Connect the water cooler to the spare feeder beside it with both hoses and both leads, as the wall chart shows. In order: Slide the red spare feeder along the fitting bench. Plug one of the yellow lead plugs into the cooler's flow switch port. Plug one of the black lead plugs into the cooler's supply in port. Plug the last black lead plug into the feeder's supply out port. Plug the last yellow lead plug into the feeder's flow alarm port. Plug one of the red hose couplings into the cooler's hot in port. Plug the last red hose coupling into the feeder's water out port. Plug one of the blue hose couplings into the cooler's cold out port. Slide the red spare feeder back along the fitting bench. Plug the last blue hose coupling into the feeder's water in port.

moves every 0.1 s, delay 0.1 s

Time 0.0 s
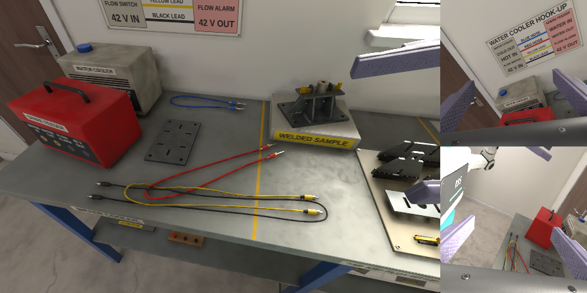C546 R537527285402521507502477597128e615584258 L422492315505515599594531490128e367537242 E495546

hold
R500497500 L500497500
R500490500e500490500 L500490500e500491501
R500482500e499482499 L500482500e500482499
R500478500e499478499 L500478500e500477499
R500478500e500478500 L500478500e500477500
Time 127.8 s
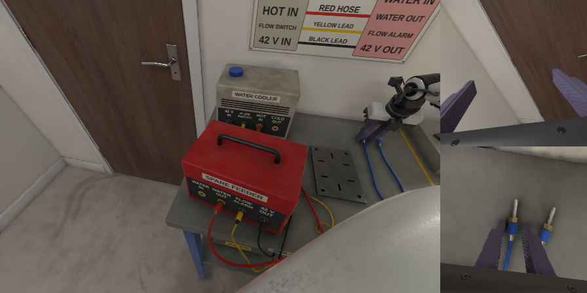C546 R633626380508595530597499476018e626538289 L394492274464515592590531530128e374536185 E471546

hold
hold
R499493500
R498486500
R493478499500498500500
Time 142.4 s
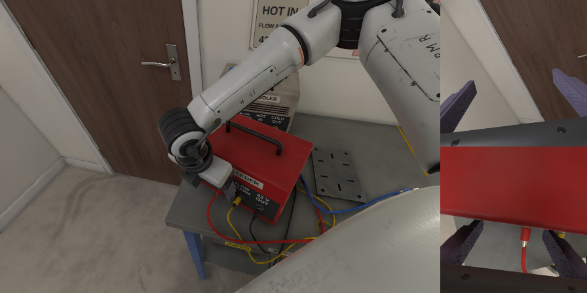C546 R497616322516596524583500444099e548514328 L394492274464515592590531530128e374536185 E471546

R499500504502500499500 L500500500
R499500507503500498500 L501500502
R501501510504500497500
R504501512505500497500 L501500501
R507500514505499497500
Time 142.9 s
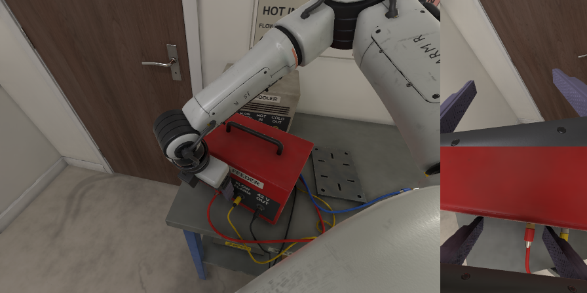C546 R496616324518595527583500444099e546514328 L394492275464515592590531530128e374536186 E471546

R509500515505499497500
R511501517505499496500
R512501519506500495500
R514501521
R515501522
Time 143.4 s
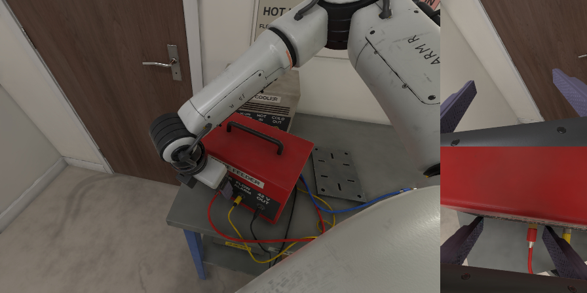C546 R496616325520593530583500444099e544514328 L394492274464515592590531530128e374536187 E471546

R517501523
R518501525
R519501527
R519502529
R520502530
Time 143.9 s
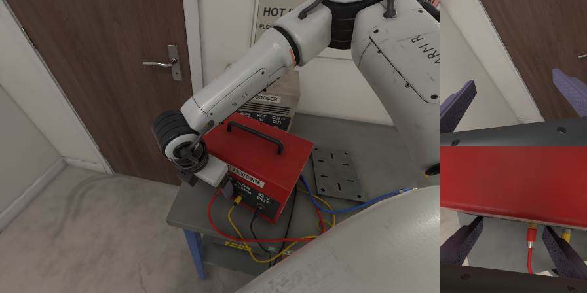C546 R497615326519594528582501443099e546514329 L394492274464515592590531530128e374536187 E471546

R521502530507499495500
R521502529
R521502529e507504502
R521502530e508508503
R522502530e509508503
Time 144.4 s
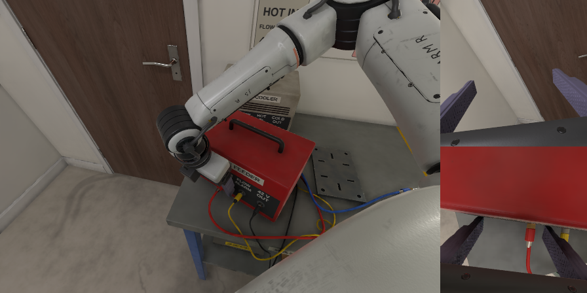C546 R498615328519594527581501441099e549515329 L394492274464515592590531530128e375536187 E471546

R522502530e506503501
R522502530
R522502531508496494500
R522502531
hold
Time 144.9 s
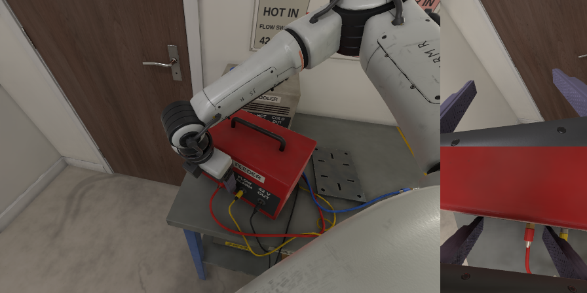C546 R499615330519595526579501439099e552517330 L394492274464515592590531530128e375536187 E471546

R502502503499500500500
R501502502
hold
hold
R501499502 L498500498
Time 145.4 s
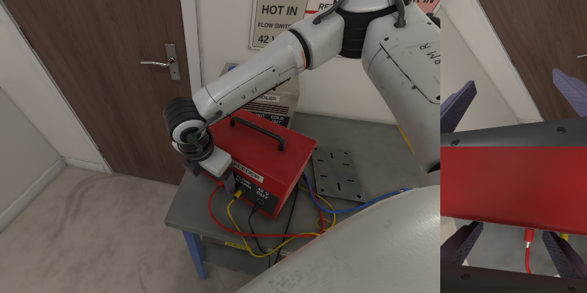C546 R498616329517596523579501439099e552518329 L394492274464515592590532530128e373536186 E471546

hold
hold
R499496499
R497491496501500500494 L501500501
R494482491e494487496
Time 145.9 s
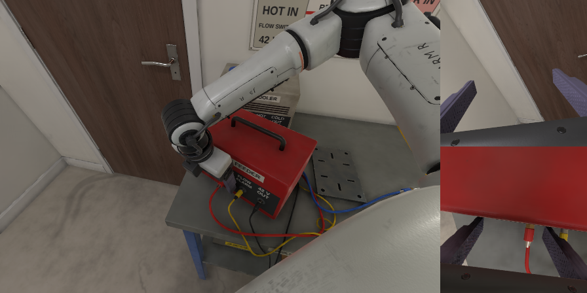C546 R499615329519595525579501439099e552517329 L393492274464515592590531530128e374536185 E471546

R491474488501499500472
R492463490501499499500
R497454496500499499460
R501448501501498499478
R503447503501498498481
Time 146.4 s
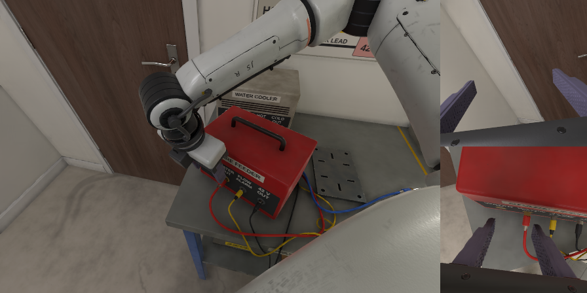C546 R495598325519594527580502440053e551508326 L394492274464515592590531530128e374536186 E471546

R509450507501497498500
R518454513501497498496
R529463519501496499500e537488491
R537474524500495499500
R541483527500494499500
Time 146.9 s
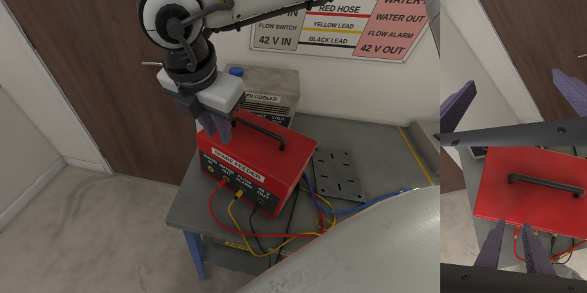C546 R503572331519593530583501445030e564498321 L394492274464515592590531530128e374536185 E471546

R543488529500494499500
R542491528501495500500
R540491527501495500500
R535492523500496499500
R528494518500497499500e523508490 L500500500
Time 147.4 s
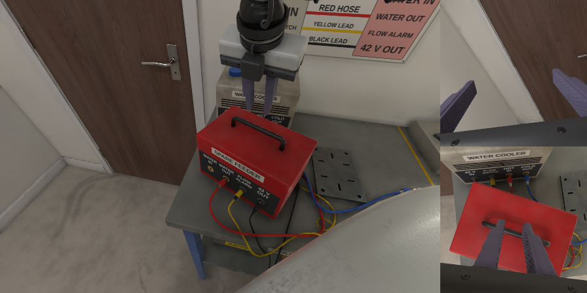C546 R526565345515594532589501454030e590505316 L394492274464515592590531530128e374536185 E471546

R517496512501498499500
R507498505
hold
hold
hold
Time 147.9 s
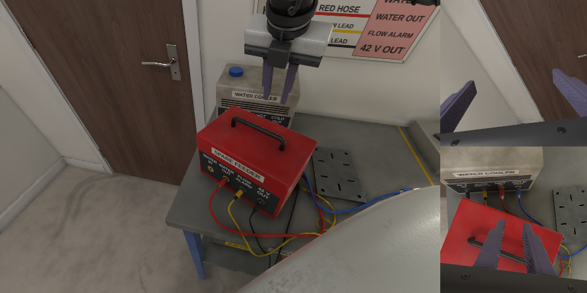C546 R534564351515593533590501457030e597508313 L394492274464515592590531530128e374536186 E471546

hold
R507503501500501500500
R515507502500502500500
R524512502500504500500
R532515502499506500500
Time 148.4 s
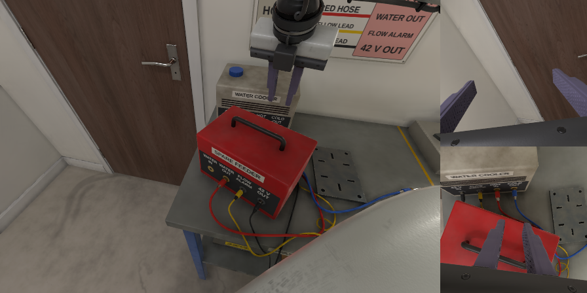C546 R538566351516593532589500455030e600510313 L394492274464515592590531530128e374536186 E471546

R541518503499507500500
R548522504500508500500
R551523504500509500500
R551523504500509500500
R550523504500509500500
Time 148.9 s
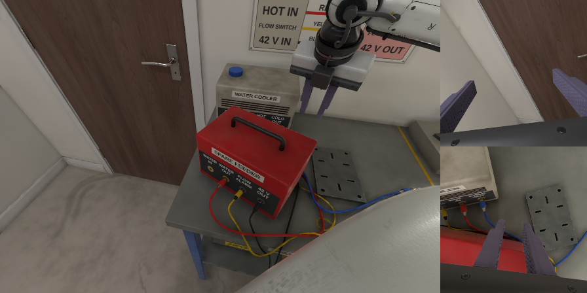C546 R563577353519594529582501442030e615525303 L394492274464515592590531530128e374536186 E471546

R550523504500509499500
R551523502499510499500
R551523498500511499500
R550522491500514500500
R548522484500516500500
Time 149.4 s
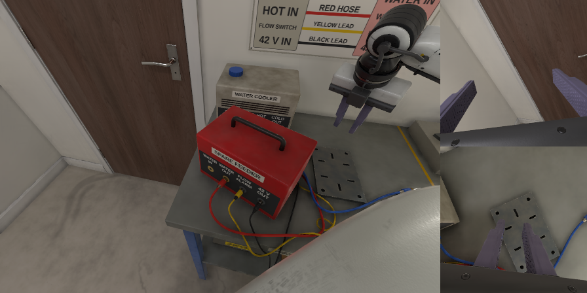C546 R590590353524594524569500428030e626542288 L394492274464515592590531530128e374536186 E471546

R547522477500518499500
R545521472500520499500e510509463
R543519469500521499500e510498462
R542519467500522499500e508491464
R540519467500522499500e506497463
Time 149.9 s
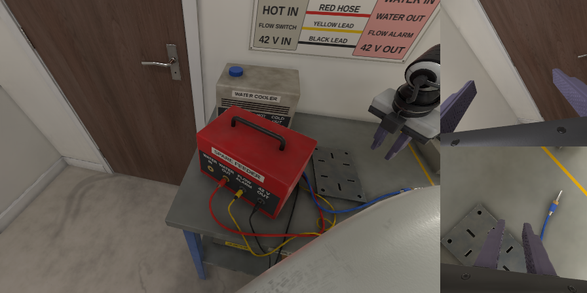C546 R615601339531594513539500408030e632549268 L394492274464515592590531530128e374536186 E471546

R539520468500520499500e502504467
R532522474500516500500
R524522481500512500500
R514519489500507499500
R507515496499503499500
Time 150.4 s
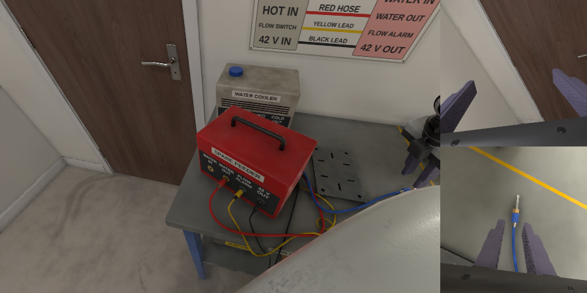C546 R632612325534594504509501400030e633549252 L394492274464515592590531530128e374536186 E471546

R503508499
R500502500500500500500
hold
hold
R502505501500499500500
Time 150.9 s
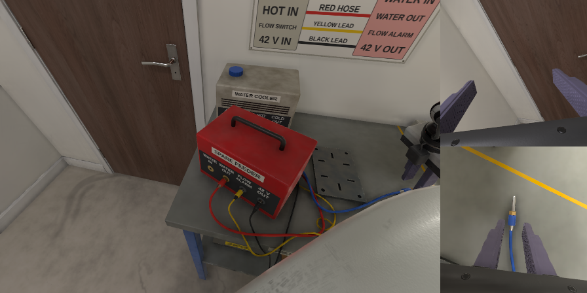C546 R633615325535594503508500400030e633549251 L394492274464515592590531530128e374536186 E471546

R503509501e499505499
R504513501500498501500e499504498
R505515502e500500499
R506515502500498500500e500501500
R505513502
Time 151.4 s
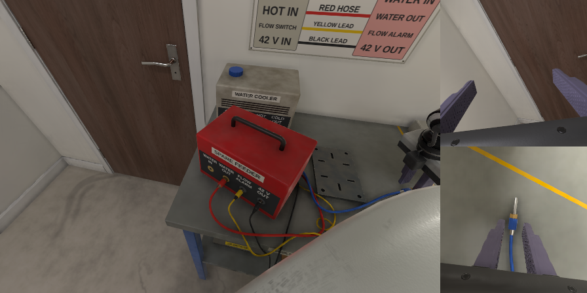C546 R635621325534594503510500400030e633550251 L394492274464515592590531530128e374536186 E471546

R503510501
R503507500
R502504500
R500502500
hold
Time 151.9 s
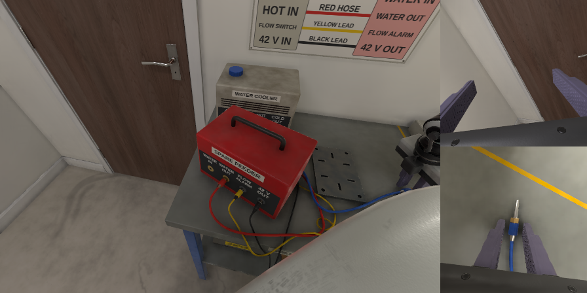C546 R637626326534594504511500401030e633550251 L394492274464515592590531530128e374536186 E471546

hold
R500500500500500500470
hold
hold
hold
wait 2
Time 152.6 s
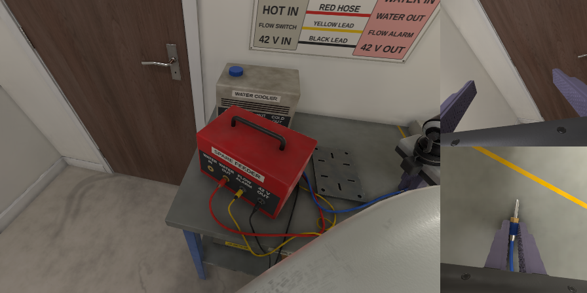C546 R637626326534594504511500401014e633550251 L394492274464515592590531530128e374536186 E471546

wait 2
R500494500
R499486501
R495478504500497500500
R489473508500494500500e500499505
R478471516500488500500e500499512
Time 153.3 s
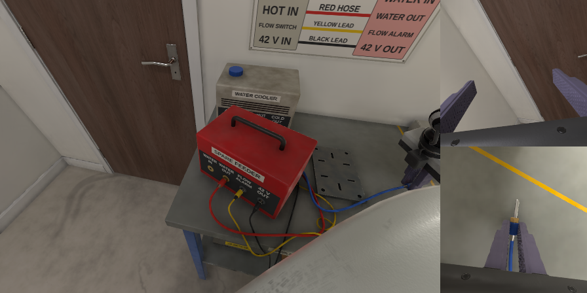C546 R635619327534594505514500401014e633549251 L394492274464515592590531530128e374536186 E471546

R468471524500483500500e501494520
R463472527500481500500e500493526
R462474528500480500500e499494528
R461474528500480500500e498492530
R461474528500479500500e496492531
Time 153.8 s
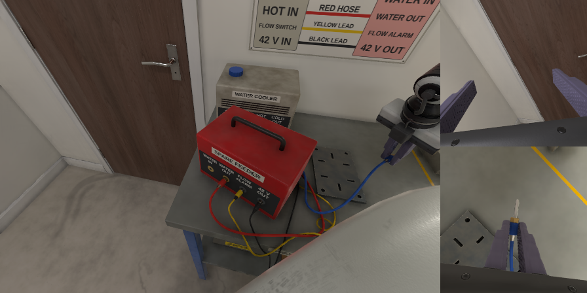C546 R617603340531594516545500411014e633547262 L394492274464515592590531530128e374536186 E471546

R461473527500478500500e494493531
R460473527500477501500
R459474525500476501500
R458475524500475501500
R458475523500475500500
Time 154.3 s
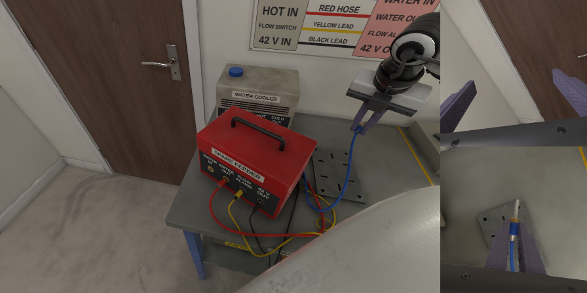C546 R595589355521594527579500439014e630542279 L394492274464515592590531530128e374536185 E471546

R458476522500475500500
R458476521500474501500
R458476521500474501500
R457477521501474500500
R455479521501475500500
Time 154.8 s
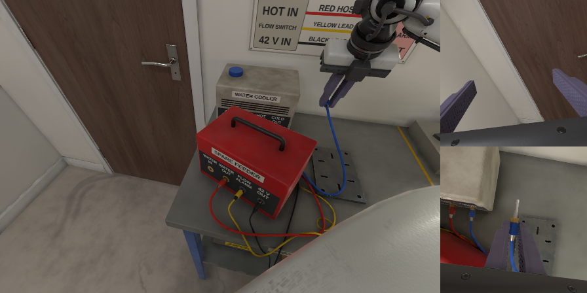C546 R572576366506594533599500483014e623535294 L394492274464515592590531530128e374536186 E471546

R453483521501477501500
R451487520501479501500
R450490520501481501500e474484525
R449493519501483500500
R449495519502485501500
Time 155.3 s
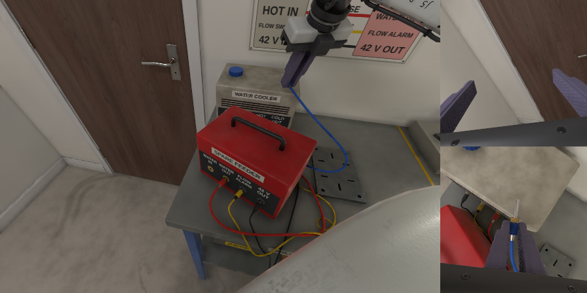C546 R546568378492594534597500523014e610527309 L394492274464515592590531530128e374536186 E471546

R449497519502487501500
R450498519502488501500
R449499518502489501500
R449501517502490501500
R449501517502491501500
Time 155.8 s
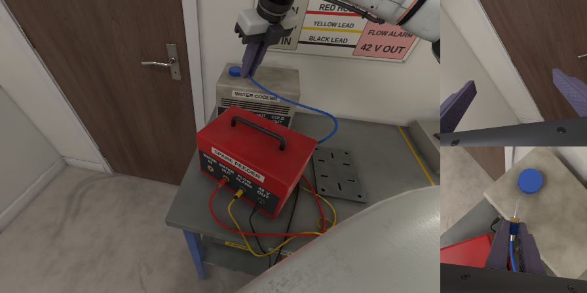C546 R518567388483593533589500546014e591521322 L394492274464515592590531530128e374536186 E471546

R453501516503493502500
R459503513503495502500
R467502510502496501500
R475502508e477497504
R487501505501499501500e489498502
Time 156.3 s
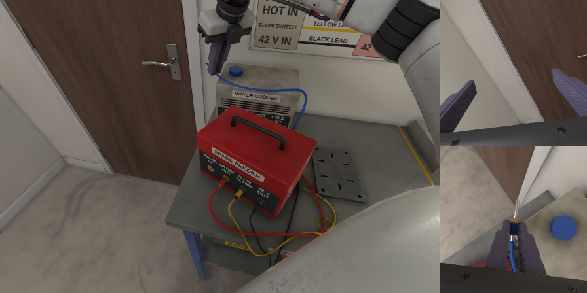C546 R495568395478592533583500556014e571520328 L394492274464515592590531530128e374536186 E471546

Re499499500
R501499500
hold
hold
hold
hold
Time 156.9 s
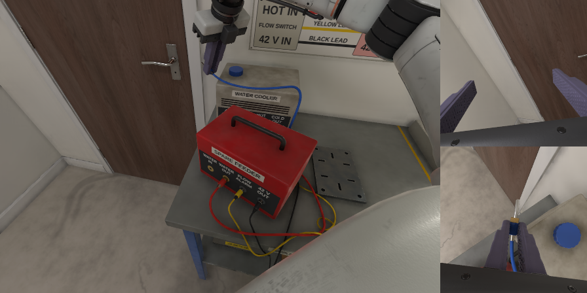C546 R493568395477591534583500556014e569519329 L394492274464515592590531530128e374536186 E471546

R493502502
R485505504501499500500
R475508506502498501500
R469511508503498502500
R464516509503498502500
